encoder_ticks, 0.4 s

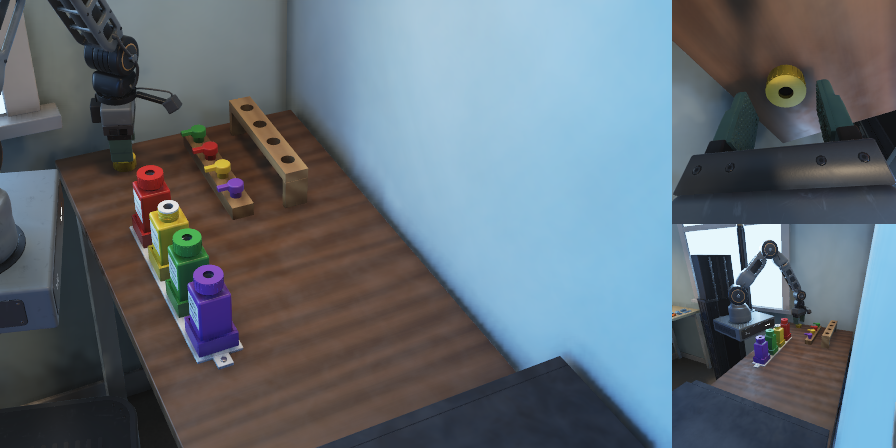R joints -57 34 116 0 30 61, 283 338 806, 0 0 -100, -7 -100 0, 60. Torso joints 458. Base. Camera 345 -1092 1728, 19 76 -62, 98 -20 5
1403,2431,3368,2045,2391,2741,60,458,0,0,2048

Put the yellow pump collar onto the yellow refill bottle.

1404,2446,3370,2046,2374,2742,60,458,0,0,2048
